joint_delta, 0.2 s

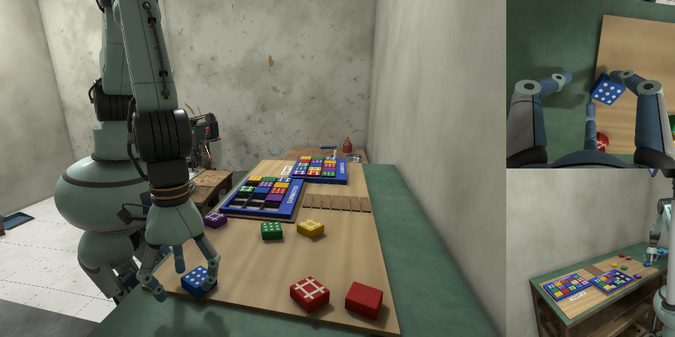R joints 43 41 99 8 35 -115, 357 -362 47, -1 0 -100, 43 91 0, 65, tips 0 -40 146, 35 20 147, -35 21 147. Torso joints 284. Base. Camera 600 -721 366, -27 92 -29, 96 27 -5

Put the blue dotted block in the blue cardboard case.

R485477513495509514501t500500500i500500500m500500500
